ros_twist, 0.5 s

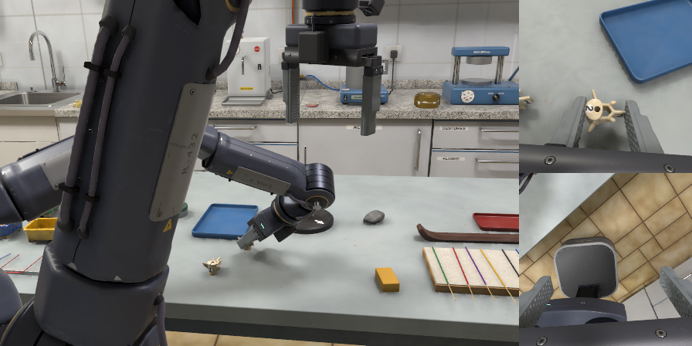R 444 -184 365, 0 0 -100, 0 -100 0, 110. L 598 122 36, -7 73 -68, 100 9 0, 39. Camera -86 -553 506, 69 65 -32, 68 -74 -3

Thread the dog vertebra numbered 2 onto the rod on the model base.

right_twist: {linear: {x: -0.001, y: 0.000, z: 0.000}, angular: {x: 0.00, y: 0.00, z: 0.00}}
right_gripper: {position: 0.110}
left_twist: {linear: {x: 0.036, y: 0.003, z: 0.095}, angular: {x: 0.00, y: 0.00, z: -0.59}}
left_gripper: {position: 0.029}
